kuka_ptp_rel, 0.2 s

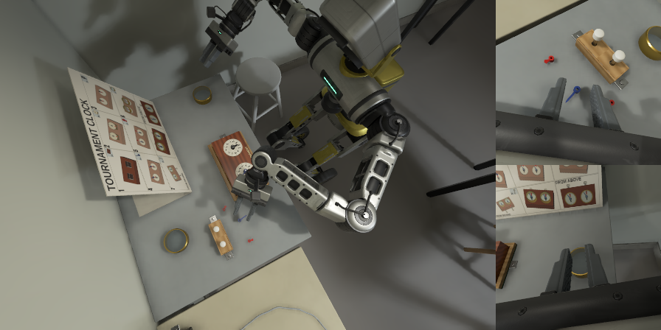R joints 112 88 -89 134 -108 62 42, 444 -298 953, 81 15 -57, 18 -98 0, 19. L joints 89 38 -83 101 -134 104 95, 556 236 860, 54 45 -71, 64 -77 0, 34. Torso joints 224. Base. Camera 595 317 1578, -17 -29 -94, -89 45 2

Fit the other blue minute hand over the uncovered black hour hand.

L: PTP_REL {A1 -1.04, A2 -0.17, A3 -0.74, A4 -0.98, A5 -1.06, A6 -1.47, A7 -0.15}
